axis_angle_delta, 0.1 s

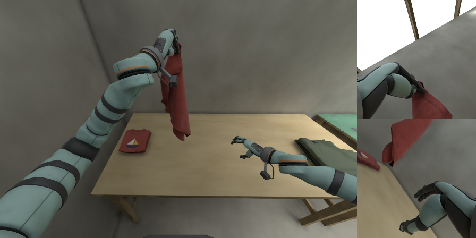R 460 -285 213, 43 26 -87, 76 42 50, 59, tips 12 3 104, 18 75 106, 4 75 105. L 552 3 621, 85 -40 -35, -31 15 -94, 0, tips 9 -48 99, 16 -30 100, 3 -56 104. Base. Head 0 36. Camera 100 -1 684, 79 0 -62, 0 -100 0

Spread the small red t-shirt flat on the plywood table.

right position: 0.8 0.8 0.4; rotation: 0.63 0.74 -0.21 4.8; gripper: 4.0; thumb: 0.1 1.7 -0.1; index: 0.0 -1.0 0.0; middle: 0.0 -0.6 0.0
left position: 0.0 0.0 0.0; thumb: 0.8 -1.8 -1.2; index: -0.2 1.3 -0.9; middle: 0.1 0.7 -0.2
base: 0.0 0.0 0.0
